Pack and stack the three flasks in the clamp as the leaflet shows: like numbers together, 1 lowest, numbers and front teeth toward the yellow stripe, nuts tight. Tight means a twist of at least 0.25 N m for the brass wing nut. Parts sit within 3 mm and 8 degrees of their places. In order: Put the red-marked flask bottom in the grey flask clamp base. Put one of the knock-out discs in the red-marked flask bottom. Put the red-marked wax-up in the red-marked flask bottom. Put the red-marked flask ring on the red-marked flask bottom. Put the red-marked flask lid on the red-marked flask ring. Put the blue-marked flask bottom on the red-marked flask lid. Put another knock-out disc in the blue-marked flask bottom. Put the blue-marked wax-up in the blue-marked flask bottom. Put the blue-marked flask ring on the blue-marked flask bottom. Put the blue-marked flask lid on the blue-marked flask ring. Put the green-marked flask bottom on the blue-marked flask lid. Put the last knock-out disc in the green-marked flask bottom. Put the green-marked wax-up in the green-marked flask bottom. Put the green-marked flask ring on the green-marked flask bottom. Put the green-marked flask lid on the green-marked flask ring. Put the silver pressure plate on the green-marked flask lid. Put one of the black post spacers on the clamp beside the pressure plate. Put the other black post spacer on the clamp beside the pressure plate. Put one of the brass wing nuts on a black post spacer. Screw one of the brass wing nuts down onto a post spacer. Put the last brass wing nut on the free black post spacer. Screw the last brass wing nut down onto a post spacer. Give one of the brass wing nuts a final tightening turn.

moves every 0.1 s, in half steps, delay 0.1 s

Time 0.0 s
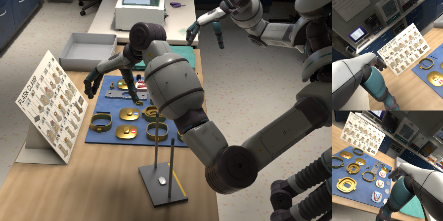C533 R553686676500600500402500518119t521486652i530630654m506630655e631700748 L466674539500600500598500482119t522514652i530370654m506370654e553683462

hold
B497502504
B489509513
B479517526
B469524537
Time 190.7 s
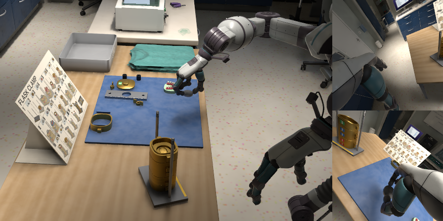C533 R534721622500600500406500467021t525529634i525586635m509555579e629679725 L578674438500600500591500541119t522514652i530370654m506370654e705631397

R488478384e394530433
R488478384e394530425
R486476383e396526418
R488478383e398518411
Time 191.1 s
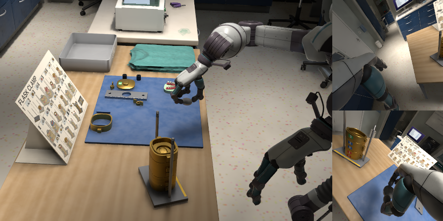C533 R531717598500600500406500467021t525529634i525586635m509555579e607686711 L578674438500600500591500541119t522514652i530370654m506370654e705631396

R488478384
R493480385
R494478383
R496480382e421502396
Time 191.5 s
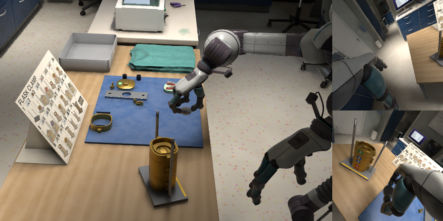C533 R529712571500600500406500467021t525529634i525586635m509555579e584690687 L578674438500600500591500541119t522514652i530370654m506370654e705631396

R496482382500498500500e427494397
R493482385e433492395
R485480388e439492393
R475478397e449490398
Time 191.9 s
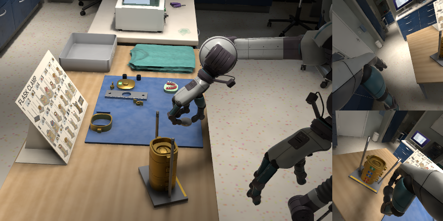C533 R528709550501600500406501466021t525529634i525586635m509555579e573689671 L578674438500600500591500541119t522514652i530370654m506370654e705631396

R464474406e457482406
R455476420e465480417
R447478428498502501500e471482423
R439490435e476486428
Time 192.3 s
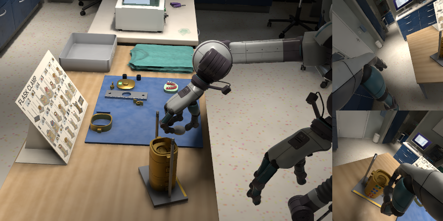C533 R519704530501600500406501466021t525529634i525586635m509555579e562685647 L578674438500600500591500541119t522514652i530370654m506370654e705631396

R435500442e481486437
R451516462
R471524481
R491518497
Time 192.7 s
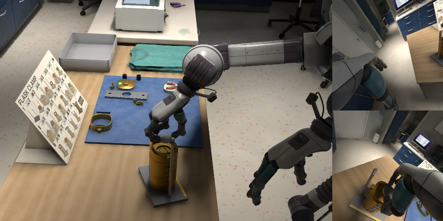C533 R509705521501600501406501467021t525529634i525586635m509555579e559683638 L578674437500600500591500541119t522514652i530370654m506370654e705631396

hold
hold
hold
hold
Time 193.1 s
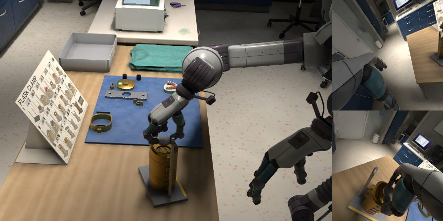C533 R509707521500600500406500467021t525529634i525586635m509555579e559685638 L578674438500600500591500541119t522514652i530370654m506370654e705631397

R498500501500502500500
hold
hold
hold
R501502498
